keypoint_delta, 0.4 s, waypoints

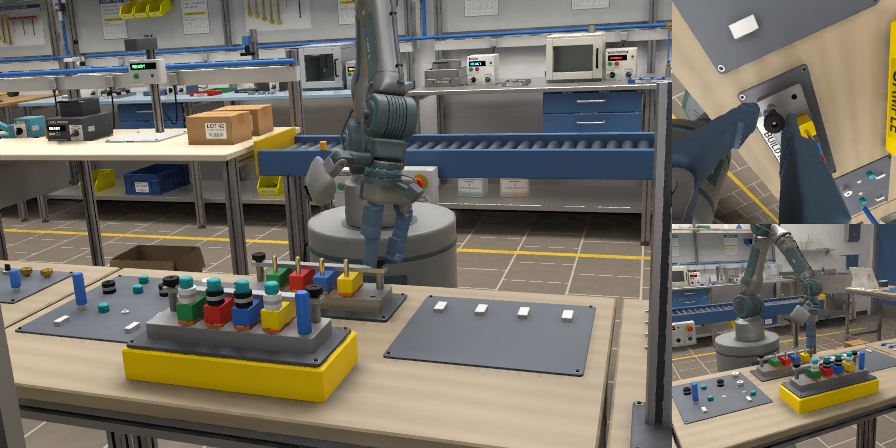R 38 413 1338, -17 98 -8, -85 -19 -49, 32. Base. Camera 496, -2 25 97, 100 6 0

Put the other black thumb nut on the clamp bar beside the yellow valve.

R493497500500501509553504463 B500500500
